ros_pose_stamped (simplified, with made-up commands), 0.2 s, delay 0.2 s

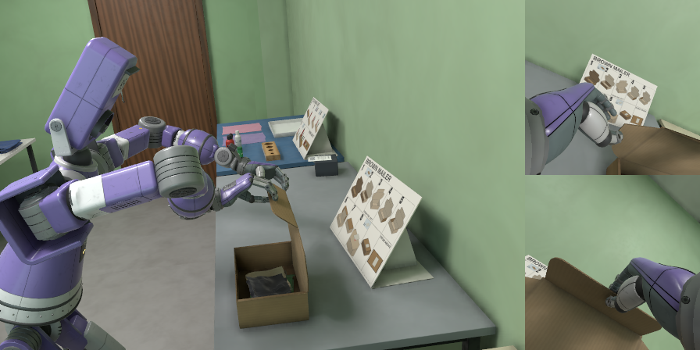R 565 12 303, 85 1 -52, 52 0 85, 0, tips 15 42 124, 21 54 126, 4 55 126, -12 55 122. L 604 254 237, 30 -81 -50, -94 -35 0, 32, tips 15 -24 124, 21 -71 125, 4 -70 125, -13 -71 122. Base. Camera 486 -1176 779, 5 94 -33, 99 -8 -9
right_pose: {position: {x: 0.5648, y: 0.0117, z: 0.3028}, orientation: {x: 0.615, y: 0.618, z: 0.347, w: 0.345}}
right_gripper: {position: 0.0000}
right_thumb: {thumb_x: 0.0153, thumb_y: 0.0416, thumb_z: 0.1236}
right_index: {index_x: 0.0209, index_y: 0.0543, index_z: 0.1260}
right_middle: {middle_x: 0.0039, middle_y: 0.0546, middle_z: 0.1260}
right_ring: {ring_x: -0.0124, ring_y: 0.0552, ring_z: 0.1221}
left_pose: {position: {x: 0.6044, y: 0.2542, z: 0.2366}, orientation: {x: 0.710, y: -0.494, z: 0.412, w: 0.286}}
left_gripper: {position: 0.0317}
left_thumb: {thumb_x: 0.0152, thumb_y: -0.0238, thumb_z: 0.1242}
left_index: {index_x: 0.0209, index_y: -0.0705, index_z: 0.1252}
left_middle: {middle_x: 0.0038, middle_y: -0.0704, middle_z: 0.1249}
left_ring: {ring_x: -0.0127, ring_y: -0.0706, ring_z: 0.1218}
base: {forward: 0.0000, left: 0.0000, turn_left: 0.000}

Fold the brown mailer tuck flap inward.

right_pose: {position: {x: 0.5643, y: 0.0109, z: 0.2929}, orientation: {x: 0.610, y: 0.614, z: 0.355, w: 0.352}}
right_thumb: {thumb_x: 0.0165, thumb_y: 0.0524, thumb_z: 0.1194}
right_index: {index_x: 0.0200, index_y: 0.0431, index_z: 0.1219}
right_middle: {middle_x: 0.0043, middle_y: 0.0478, middle_z: 0.1231}
right_ring: {ring_x: -0.0124, ring_y: 0.0522, ring_z: 0.1211}
left_pose: {position: {x: 0.6051, y: 0.2538, z: 0.2362}, orientation: {x: 0.710, y: -0.494, z: 0.412, w: 0.286}}
left_gripper: {position: 0.0318}
left_thumb: {thumb_x: 0.0154, thumb_y: -0.0237, thumb_z: 0.1242}
left_middle: {middle_x: 0.0038, middle_y: -0.0705, middle_z: 0.1248}
base: {forward: 0.0000, left: -0.0001, turn_left: 0.000}
